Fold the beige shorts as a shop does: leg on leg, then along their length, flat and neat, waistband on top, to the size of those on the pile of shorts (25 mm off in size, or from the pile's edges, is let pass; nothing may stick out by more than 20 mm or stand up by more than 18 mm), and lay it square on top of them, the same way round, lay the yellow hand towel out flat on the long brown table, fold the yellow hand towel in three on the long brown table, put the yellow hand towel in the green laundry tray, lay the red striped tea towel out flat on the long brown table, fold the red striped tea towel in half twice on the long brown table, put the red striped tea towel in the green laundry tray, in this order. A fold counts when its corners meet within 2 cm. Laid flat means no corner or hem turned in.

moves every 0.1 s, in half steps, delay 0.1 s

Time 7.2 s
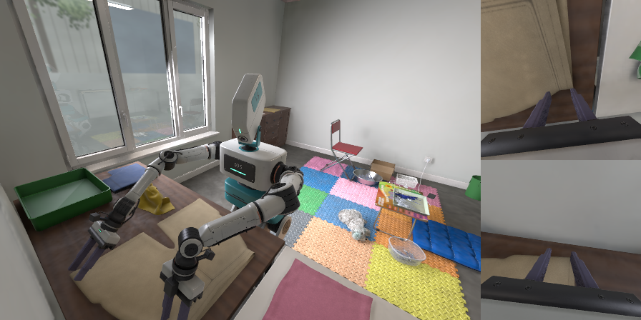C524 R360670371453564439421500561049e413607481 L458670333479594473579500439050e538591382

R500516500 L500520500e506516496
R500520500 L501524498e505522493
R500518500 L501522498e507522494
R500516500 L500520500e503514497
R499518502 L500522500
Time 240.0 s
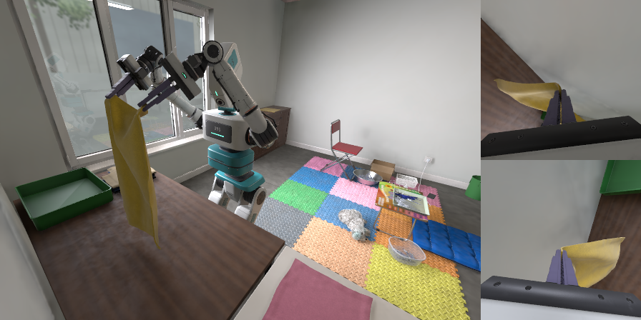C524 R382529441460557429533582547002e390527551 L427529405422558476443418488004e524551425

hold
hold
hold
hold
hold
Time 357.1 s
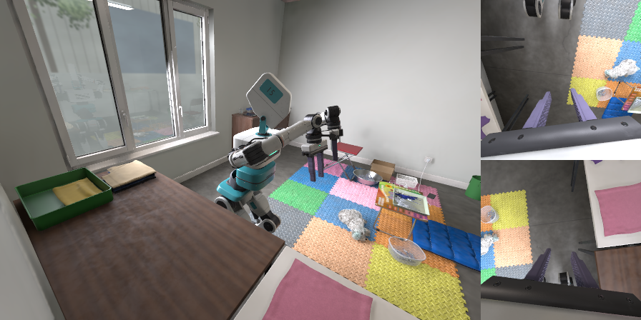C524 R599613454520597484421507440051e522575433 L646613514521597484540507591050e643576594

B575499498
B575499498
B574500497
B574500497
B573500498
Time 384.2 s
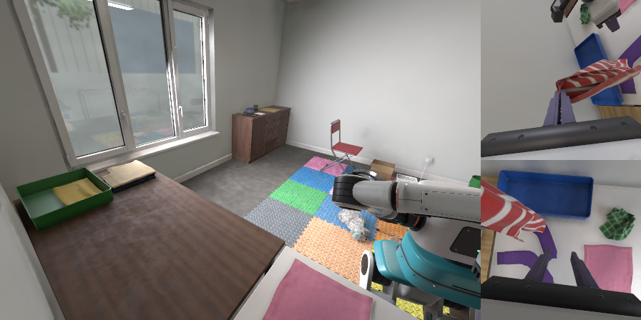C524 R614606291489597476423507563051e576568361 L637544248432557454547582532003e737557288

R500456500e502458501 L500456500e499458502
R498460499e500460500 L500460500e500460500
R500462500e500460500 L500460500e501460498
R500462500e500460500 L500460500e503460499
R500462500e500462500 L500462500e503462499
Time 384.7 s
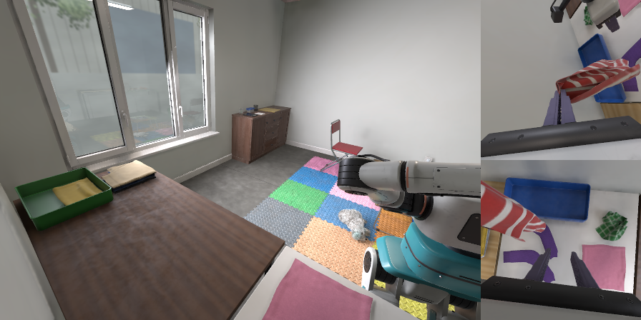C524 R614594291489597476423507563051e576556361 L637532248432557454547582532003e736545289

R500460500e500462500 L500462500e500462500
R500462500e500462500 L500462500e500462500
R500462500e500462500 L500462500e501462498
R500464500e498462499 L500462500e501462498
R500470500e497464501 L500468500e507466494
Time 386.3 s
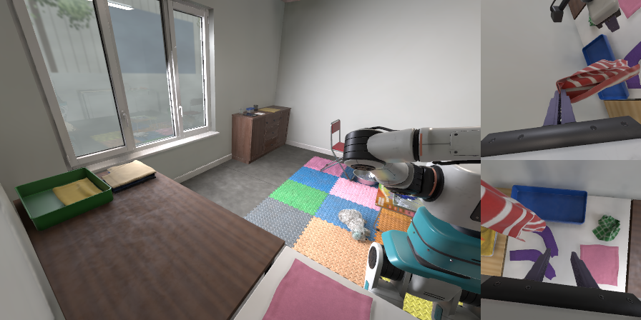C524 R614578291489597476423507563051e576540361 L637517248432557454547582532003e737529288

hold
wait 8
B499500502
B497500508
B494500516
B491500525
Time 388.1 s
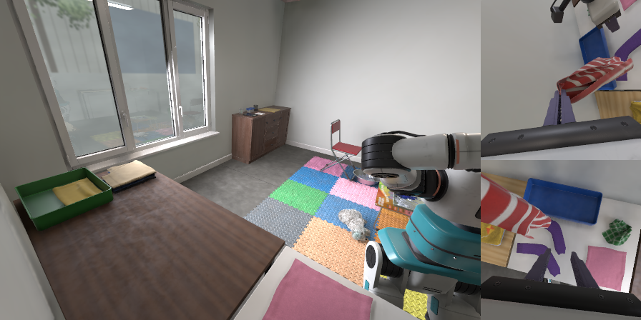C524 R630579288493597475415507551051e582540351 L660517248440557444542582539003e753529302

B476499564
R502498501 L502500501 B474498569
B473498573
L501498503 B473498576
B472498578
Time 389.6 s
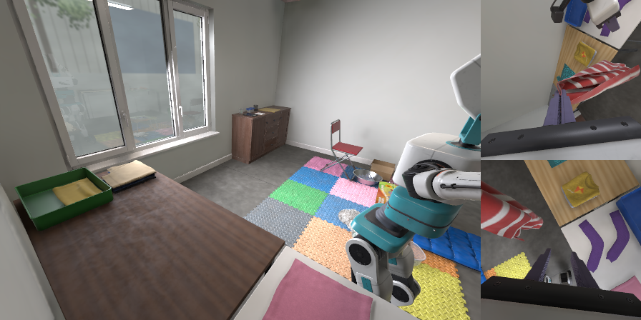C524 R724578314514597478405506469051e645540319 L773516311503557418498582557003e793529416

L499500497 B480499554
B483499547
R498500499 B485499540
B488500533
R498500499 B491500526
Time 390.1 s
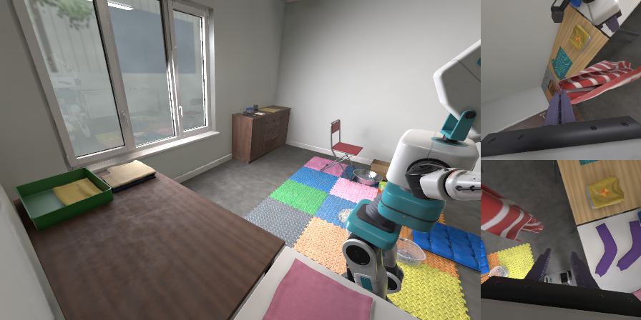C524 R739578331518597481413507451051e661540320 L788516337519557420487582556003e788529444

L501500498 B494500518
R499502497 L498502495 B496500510
hold
L498500499500502500500
hold
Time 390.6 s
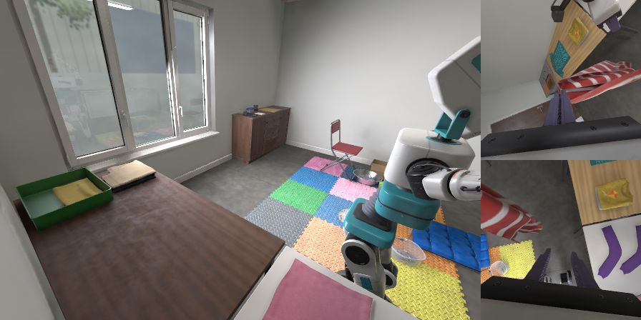C524 R743579336519597482416507446051e665540321 L791516345524557421483582555003e785529453

hold
hold
hold
hold
hold
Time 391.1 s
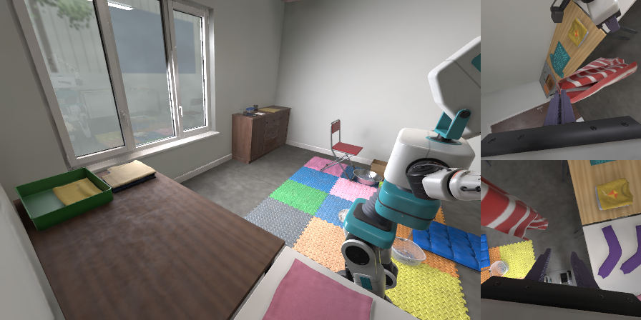C524 R743579336519597483416507446051e665540321 L791516345523557421484582555003e785529453

hold
hold
hold
hold
hold
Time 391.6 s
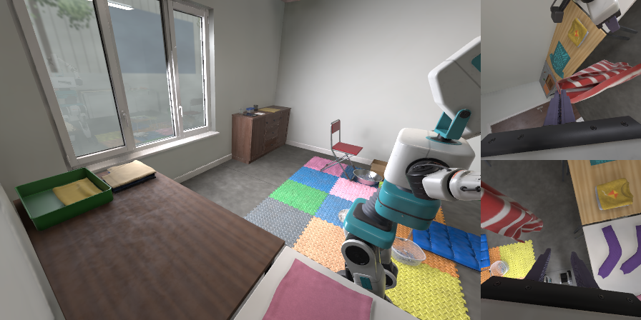C524 R743579336519597483416507446051e665540321 L791517345523557421484582555003e785529453

hold
hold
hold
hold
hold
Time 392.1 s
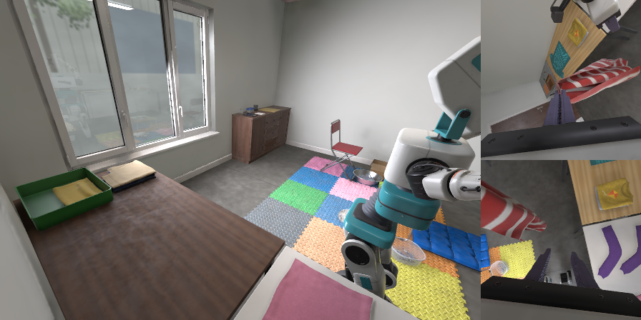C524 R743579336519597483416507446051e665540321 L791516345523557421484582555003e785529453

hold
hold
hold
hold
hold
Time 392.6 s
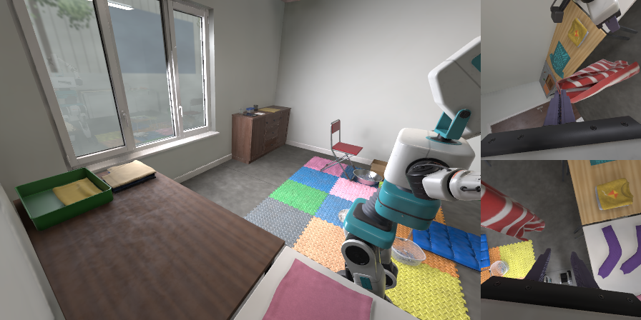C524 R743579336519597483416507446051e665540321 L791516345523557421484582555003e785529453

hold
hold
hold
hold
hold
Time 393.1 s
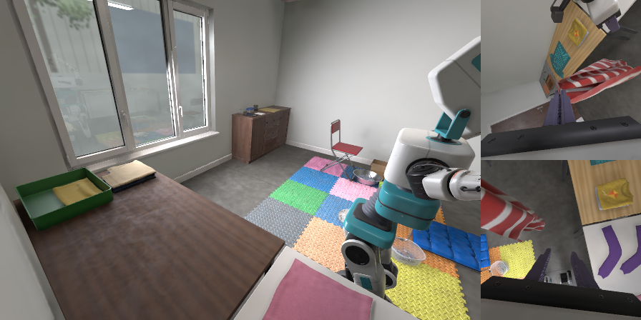C524 R743579336519597483416507446051e665540321 L791516345523557421484582555003e785529453

hold
hold
hold
hold
hold
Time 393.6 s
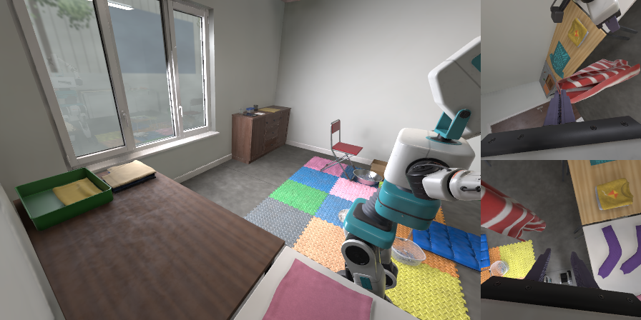C524 R743579336519597483416507446051e665540321 L791516345523557421484582555003e785529453

hold
hold
hold
hold
hold
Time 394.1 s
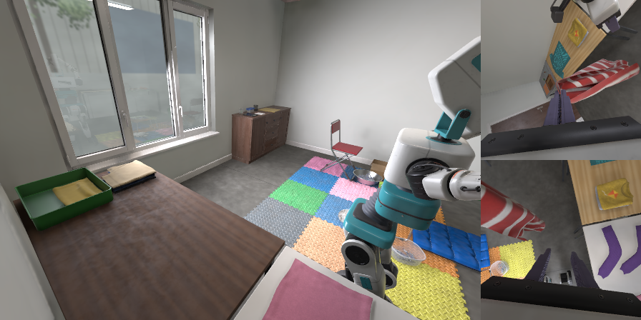C524 R743579336519597483416507446051e665540321 L791516345523557421484582555003e785529453

hold
hold
hold
hold
hold
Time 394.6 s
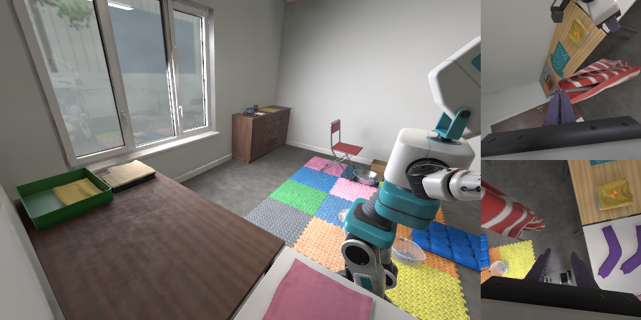C524 R743579336519597483416507446051e665540321 L791516345523557421484582555003e785529453

hold
hold
hold
hold
hold
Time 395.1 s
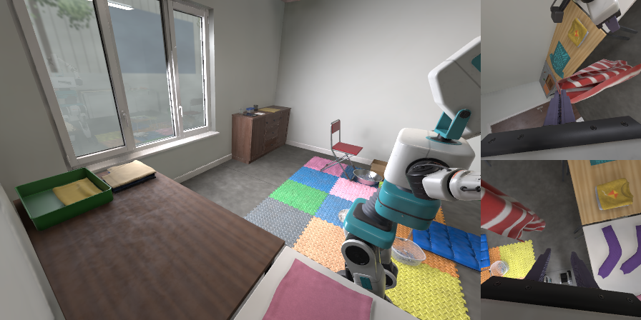C524 R743579336519597483416507446051e665540321 L791516345523557421484582555003e785529453

hold
hold
hold
B499500500
B495500500
B489500501
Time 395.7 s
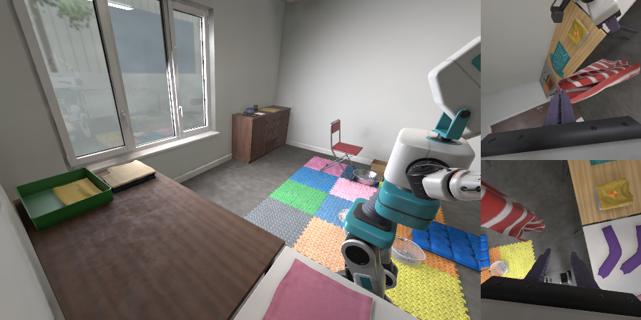C524 R743579336519597483416507446051e665540322 L791517346523557421484582555003e784529453

B484500501
B479500501
B474500501
B470500502
B465500502
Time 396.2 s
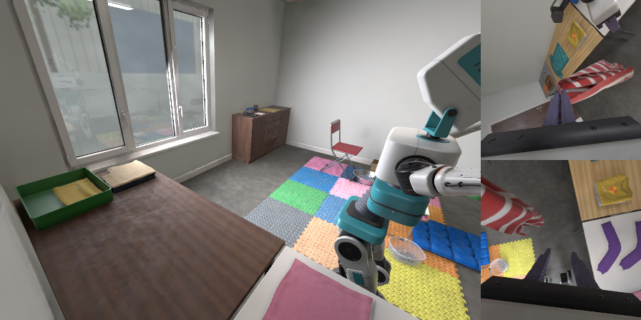C524 R736579343519597483416507446051e658540327 L784517352523557421484582555003e777529459

B461500502
B457500503
B453500503
B449500503
B445500503
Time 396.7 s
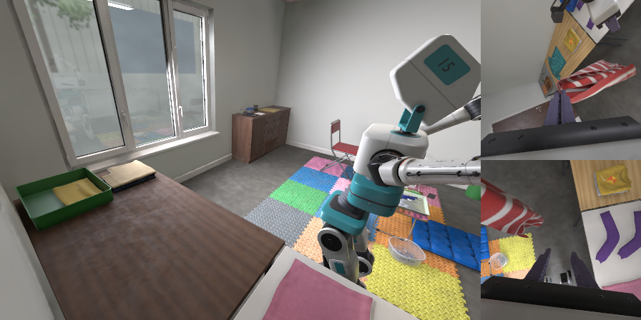C524 R720579358519597483417507445051e642540341 L768517367524557422483582555003e760529474

B442499503
B440499504
B437500504
B434500504
B432500504
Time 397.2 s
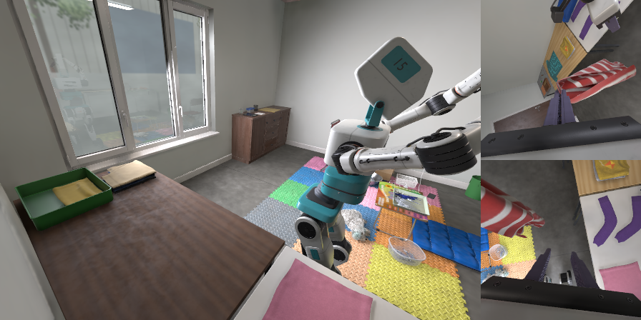C524 R696579379519597483418507444051e618540362 L744517389525557422483582555003e734529496

B430500504
B429500504
B428500504
B427499505
B427499505
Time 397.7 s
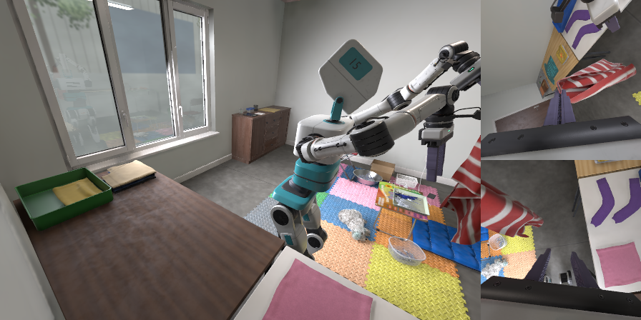C524 R667579404520597483418507443051e590540385 L714517415526557422482582554003e704529522

B427500504
B427500504
B428500504
B429500504
B430500504
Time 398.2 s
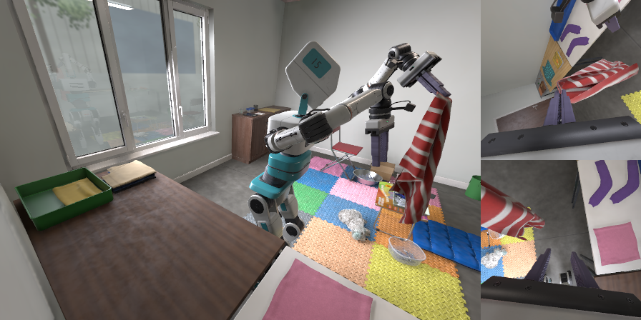C524 R633578432520597484420507441051e553540414 L680516444528557423481582554003e665529553

B431499504
B434499504
B436500504
B439500504
B441500504
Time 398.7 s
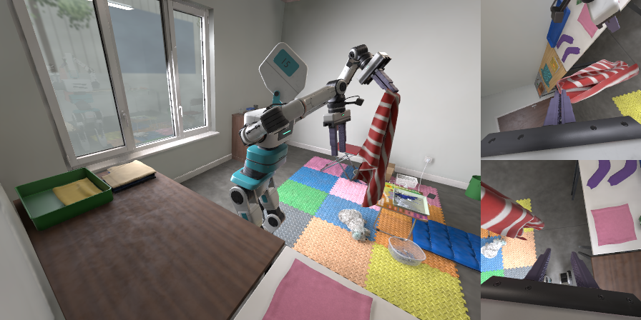C524 R607579452520597484420507440051e531540431 L654516465529557423480582554003e640529572

B445500503
B448500503
B452500503
B456500503
B460500502
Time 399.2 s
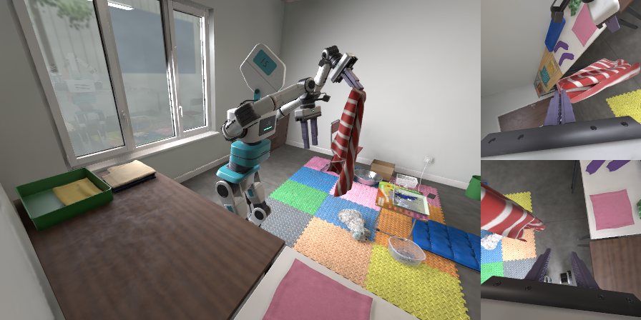C524 R584579471521597484421507439051e508540449 L631516484530557424479582553003e616529590

B464500502
B469500502
B473500502
B478500501
B483500501
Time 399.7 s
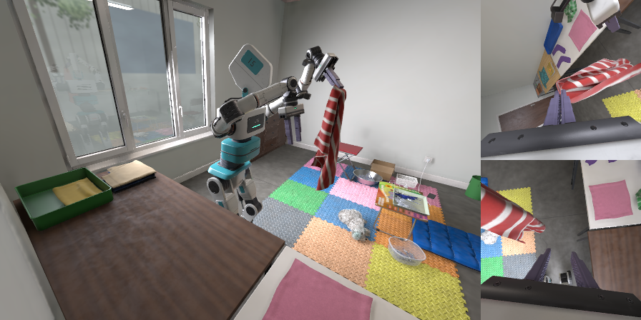C524 R569578482521597484422507438051e493540460 L616516496531557424479582553003e600529602

B488500501
B493500500
hold
B501500496
B503500490
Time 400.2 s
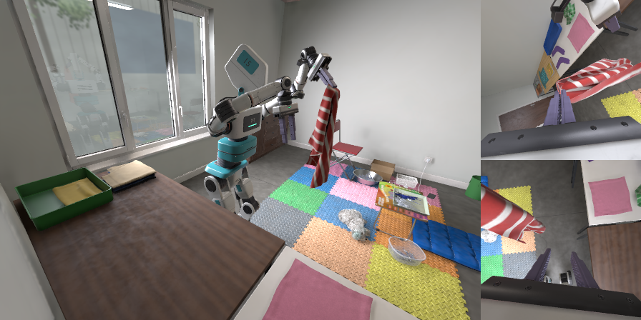C524 R564578486521597484422507438051e489540463 L611516500531557424479582553003e595529605

B504500483
B505500476
R498500499 L499500497 B507499470
B509499464
L499500497 B510500459
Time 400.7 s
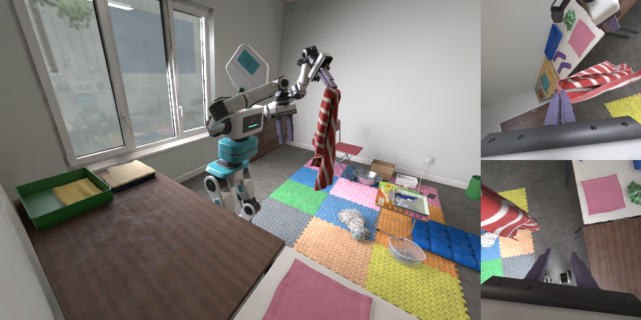C524 R558578478519597483417507445051e479540462 L606516487524557421483582555003e599529592

B511500453
B512499448
R498500499 L498500499 B513499443
B514499438
L498500499 B516499434
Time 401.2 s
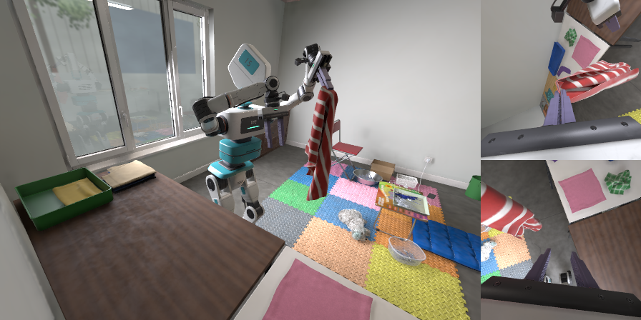C524 R543579464516597480408507460051e463540462 L592516465510557419493582557003e603529572

B517499430
R499500497 B517499427
B517499424
B518499422
B519499419
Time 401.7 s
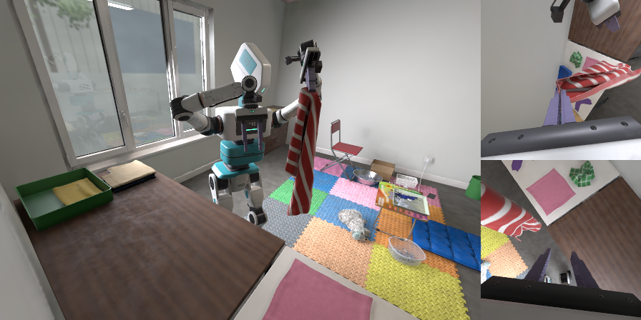C524 R515579449510597476401507487051e438540469 L562517437487557419509582557003e602529537

B520498418
L498500499 B520498417
B520498417
R499500502 B519499417
B519499417
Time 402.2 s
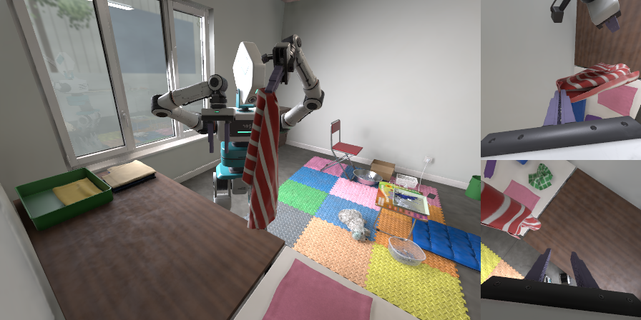C524 R475579442501597474403507521051e407540488 L515517414460557428528582550003e585529490

B519499418
B519498420
B518498422
B518499425
B517499428
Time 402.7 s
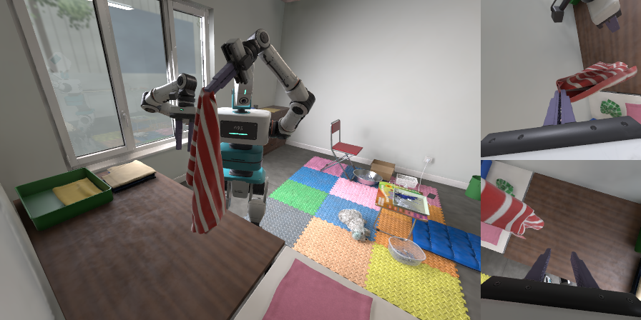C524 R442579446494597475412507548051e392540507 L473517408442557442540582541003e564529465

B516499431
R500500500 B515499435
B514499439
B513499444
L503500499 B512500449
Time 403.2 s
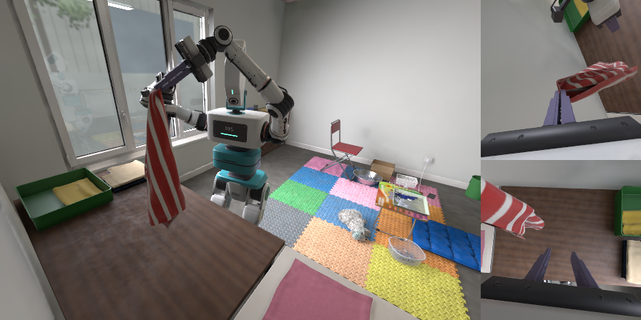C524 R415579458488597477428507569051e381540530 L435517414429557459550582529003e537529445

B511500454
R503500499 B510500460
B508500466
B507500472
L502498501 B505500478
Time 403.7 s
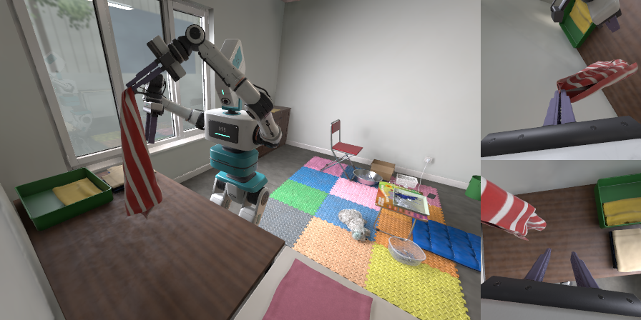C524 R399579469484597480440507580051e378540546 L411517422423557472554582520003e518529435

B504500484
R501500498 L503498499 B502500491
hold
hold
hold
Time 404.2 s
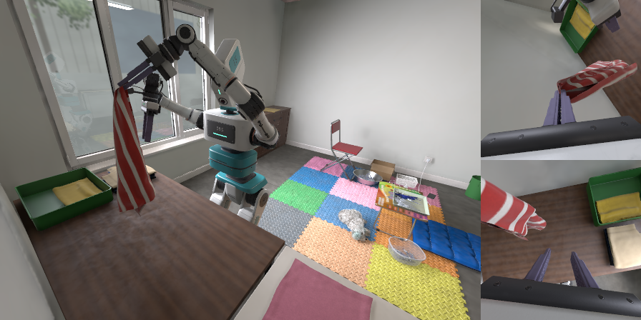C524 R394579473483597481445507583051e378540551 L404517425422557476555582517003e511529433

hold
hold
hold
hold
hold
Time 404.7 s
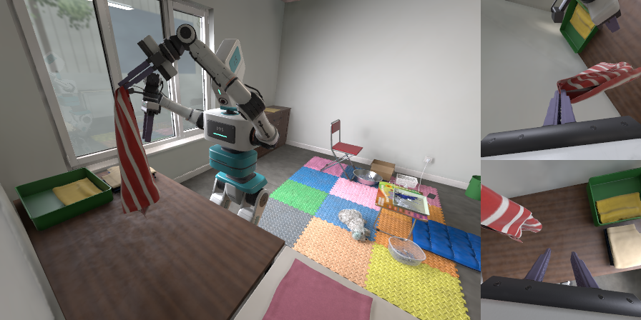C524 R395579473483597481445507583051e378540550 L405516425422557476555582517003e512529433

hold
hold
hold
hold
hold
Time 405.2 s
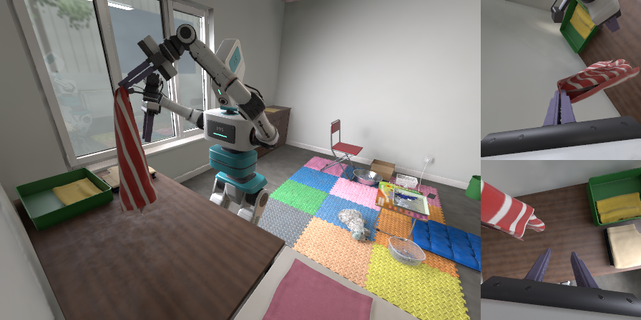C524 R395579473483597481445507583051e378540550 L405516425422557476555582517003e512529433

hold
hold
hold
hold
hold
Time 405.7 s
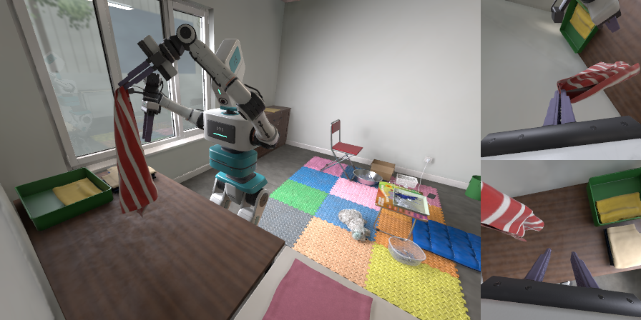C524 R395579473483597481445507583051e378540550 L405516425422557476555582517003e512529433

hold
hold
hold
hold
hold
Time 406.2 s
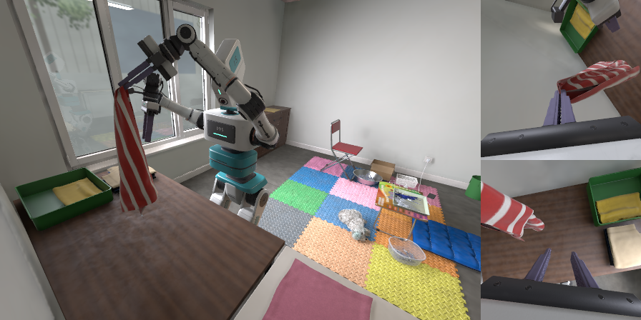C524 R395579473483597481445507583051e378540550 L405516425422557476555582517003e512529433

hold
hold
hold
hold
hold
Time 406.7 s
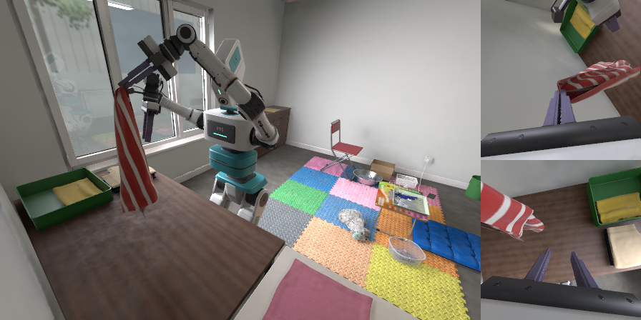C524 R394579473483597481445507583051e378540550 L405516425422557476555582517003e512529433

hold
hold
hold
hold
hold
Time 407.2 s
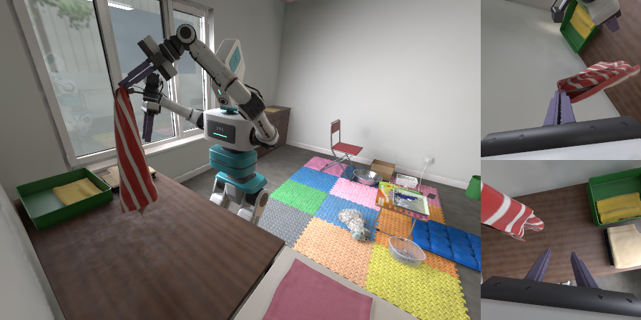C524 R395579473483597481445507583051e378540550 L405516425422557476555582517003e512529433

hold
hold
hold
hold
hold
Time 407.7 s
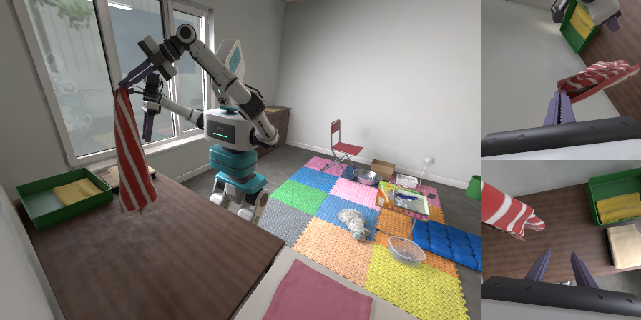C524 R395579473483597481445507583051e378540550 L405516425422557476555582517003e512529433

hold
hold
hold
hold
hold
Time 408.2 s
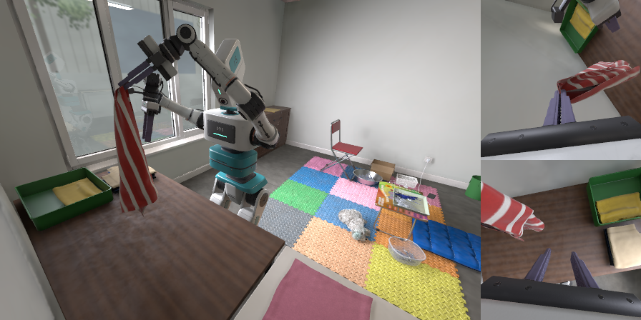C524 R395579473483597481445507583051e378540550 L405516425422557476555582517003e512529433

hold
hold
hold
R500500500498502499500
R504500501493514497500
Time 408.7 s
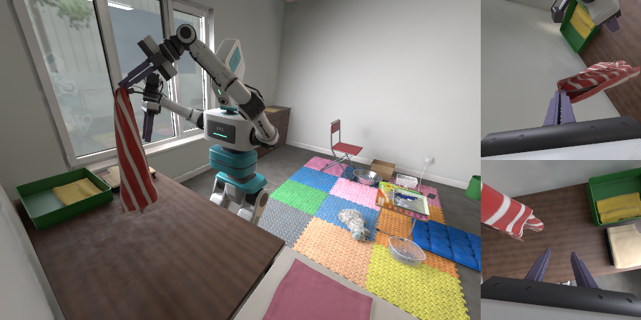C524 R395579473483597481445507583051e378540550 L405516425422557476555582517003e512529433

R506498500487526495500
R508496501486532492500
R508496501486532492500
R508498501483532494500
R508498501483534494500
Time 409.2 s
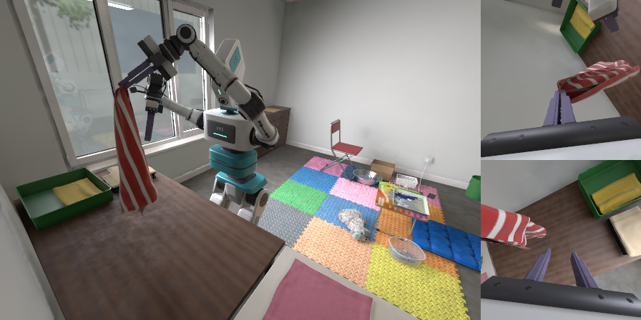C524 R396578473482595473468520593051e377540554 L405516425422557476555582517003e512529433

R508498501486532492500
R506498500486532492500
R506498500484532492500
R507498503483532494500
R508498501483532494500e503492514
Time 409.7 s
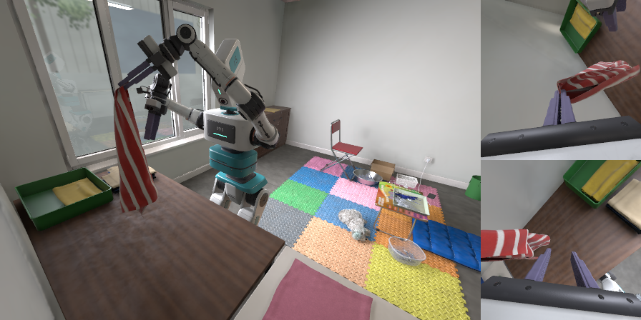C524 R398578473479591465500536593051e377540558 L404516425422557476555582517003e512529433

R508498501486532492500e504490512
R508498501486532492500e503492508
R508498501484532492500e504492506
R508498501483532494500
R506496500485532494500
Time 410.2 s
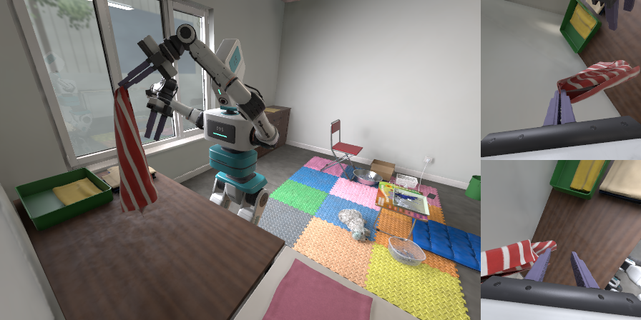C524 R401577474472586458533550580051e378538561 L404516425422557476555582517003e512529433

R508498501486532492500
R508498501484532492500
R508498495482528491500
R509498488478524489500
R508498484476524491500
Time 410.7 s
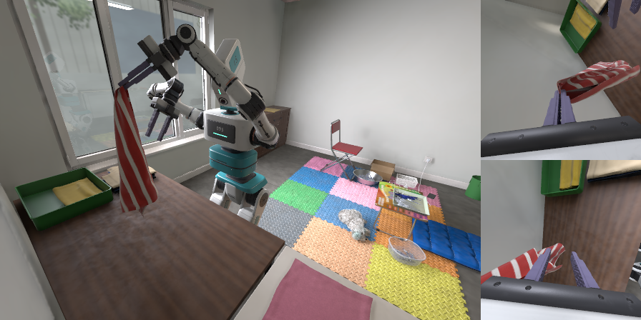C524 R403576473467582454556556561051e379536561 L405516425422557476555582517003e512529433

R510500485478524491500
R509500487478524489500
R508498486476524489500
R508498486476522489500
R510498485476522489500e508490495
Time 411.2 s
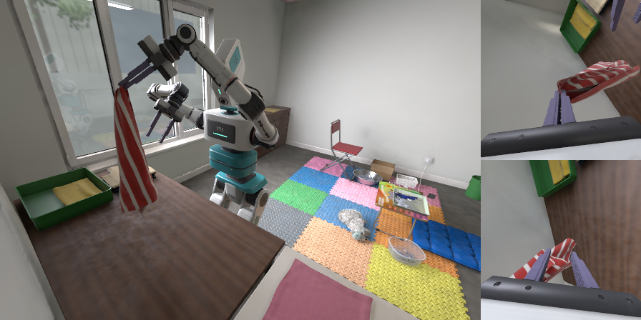C524 R405576469462574445573561532051e379536560 L405516425422557476555582517003e512529433

R510498485478524489500
R510498485478524491500
R508498486476524491500
R508498486476524491500
R508498486476522489500
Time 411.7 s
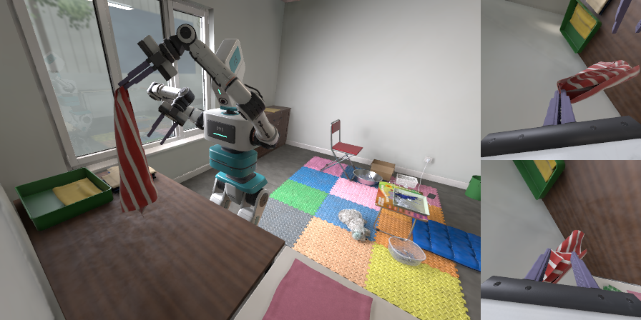C524 R408575465455565439582557501051e381533557 L405516425422557476555582517003e512529433

R510498485476522489500
R508500484477522487500
R508502484477518487500
R506502483478516485500
R506502483478516485500
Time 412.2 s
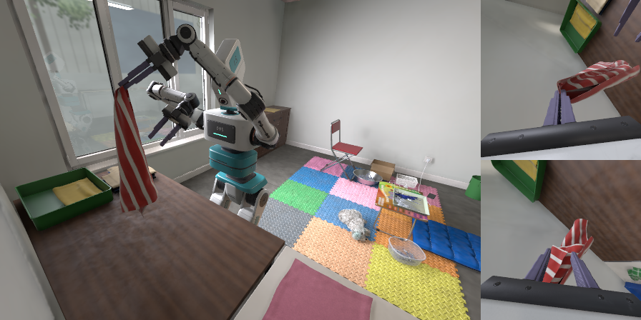C524 R410575460450557434586544473051e383532550 L405516425422557476555582517003e512529433

R508500484478518485500
R508500484477518487500
R506500483477516487500e511496478
R506502483478516485500
R508500484476516484500
